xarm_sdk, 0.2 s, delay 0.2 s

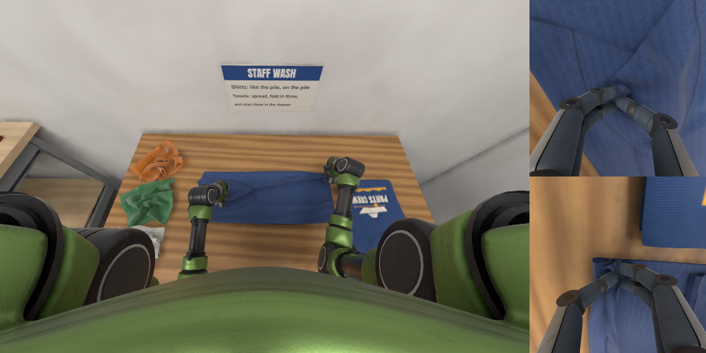R 501 -320 846, 0 0 -100, -98 -17 0, 0, tips 0 -8 142, 12 9 145, -12 10 145. L 380 191 851, 0 0 -100, 92 -39 0, 0, tips 0 6 142, 12 -8 145, -12 -7 145. Base. Head 0 63. Camera 95 0 1663, 45 0 -89, 0 -100 0
right.set_servo_cartesian([500.5, -320.1, 846.2, 179.8, 0.0, -80.1])
right.set_gripper_position(0)
right.move_thumb(0.0, -7.7, 142.3)
right.move_index(11.5, 9.1, 144.8)
right.move_middle(-11.5, 9.7, 145.0)
left.set_servo_cartesian([380.4, 191.0, 850.9, 179.9, -0.1, 66.8])
left.set_gripper_position(0)
left.move_thumb(0.0, 5.7, 142.0)
left.move_index(11.5, -8.3, 145.0)
left.move_middle(-11.5, -7.4, 144.8)
base.move(0.0, 0.0, 0.0)
head.move(-0.1, 63.0)

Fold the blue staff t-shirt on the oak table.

right.set_servo_cartesian([497.1, -321.2, 846.7, 179.8, 0.0, -80.0])
right.set_gripper_position(131)
right.move_thumb(0.0, -19.6, 145.6)
right.move_index(11.5, 17.1, 146.0)
right.move_middle(-11.5, 18.0, 146.2)
left.set_servo_cartesian([375.8, 193.5, 850.4, 179.9, -0.1, 66.8])
left.set_gripper_position(136)
left.move_thumb(0.0, 19.9, 146.1)
left.move_index(11.5, -17.7, 147.3)
left.move_middle(-11.5, -18.1, 147.0)
